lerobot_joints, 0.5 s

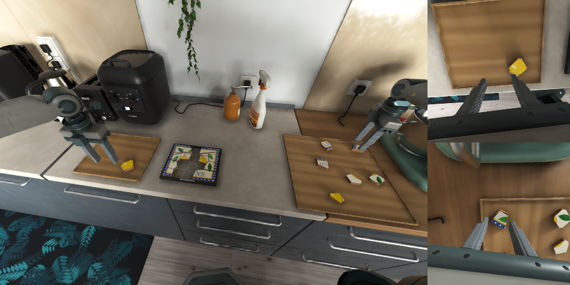R joints 96 68 -113 59 -78 76 -77, 579 -718 46, 0 0 -100, -91 41 0, 53. L joints 87 59 -92 105 87 -86 36, 577 368 72, 0 0 -100, -18 -98 0, 63. Torso joints 760. Base. Head -6 46. Camera 135 -9 586, 69 -7 -72, -10 -99 0
{"right_j1.pos": 96.1, "right_j2.pos": 68.1, "right_j3.pos": -113.5, "right_j4.pos": 59.1, "right_j5.pos": -78.4, "right_j6.pos": 75.7, "right_j7.pos": -76.9, "right_grip.pos": 41, "left_j1.pos": 86.8, "left_j2.pos": 58.9, "left_j3.pos": -92.2, "left_j4.pos": 105.3, "left_j5.pos": 86.9, "left_j6.pos": -85.6, "left_j7.pos": 36.0, "left_grip.pos": 49, "t1.pos": 760.0, "forward.pos": 0.0, "left.pos": 0.0, "turn_left.pos": 0.0, "pan.pos": -5.9, "tilt.pos": 46.0}

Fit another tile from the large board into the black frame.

{"right_j1.pos": 93.9, "right_j2.pos": 67.7, "right_j3.pos": -113.4, "right_j4.pos": 58.4, "right_j5.pos": -77.8, "right_j6.pos": 74.0, "right_j7.pos": -77.3, "right_grip.pos": 10, "left_j1.pos": 86.8, "left_j2.pos": 58.9, "left_j3.pos": -92.2, "left_j4.pos": 105.3, "left_j5.pos": 86.9, "left_j6.pos": -85.6, "left_j7.pos": 36.0, "left_grip.pos": 49, "t1.pos": 760.0, "forward.pos": 0.0, "left.pos": 0.1, "turn_left.pos": 0.0, "pan.pos": -5.8, "tilt.pos": 46.0}
